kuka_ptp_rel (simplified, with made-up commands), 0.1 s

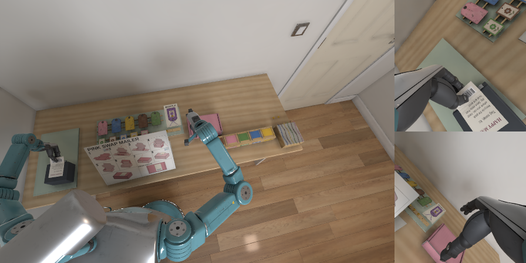R joints 52 54 -29 110 59 -75 17, 533 -280 316, 16 6 -99, 93 34 17, 96, tips 15 -12 123, 21 106 124, 4 106 125. L joints 44 59 -40 66 67 -85 7, 412 508 94, -60 -10 -79, -78 -13 61, 0, tips 15 -36 124, 21 -50 125, 4 -51 123. Torso joints 388. Base. Camera 118 -287 1151, 41 -2 -91, 0 -100 2

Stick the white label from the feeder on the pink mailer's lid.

R: PTP_REL {A1 -0.04, A2 0.06, A3 0.04, A4 0.08, A5 0.03, A6 0.01, A7 0.03}
L: PTP_REL {A1 -0.29, A2 0.61, A3 0.21, A4 1.07, A5 0.31, A6 -0.31, A7 0.48}
